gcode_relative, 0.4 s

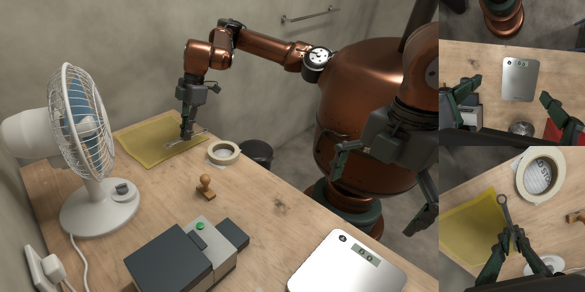R 568 -413 79, 23 -3 -97, 13 99 0, 12. L 539 150 195, 0 0 -100, 18 98 0, 138. Camera 954 200 565, -53 -60 -60, -75 66 -1

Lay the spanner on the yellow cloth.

T1 G91 G1 X23.6 Y-83.4 Z-10.7 A0.4 B0.2 C-1.5 S0.3
T2 G91 G1 X0.0 Y0.1 Z0.0
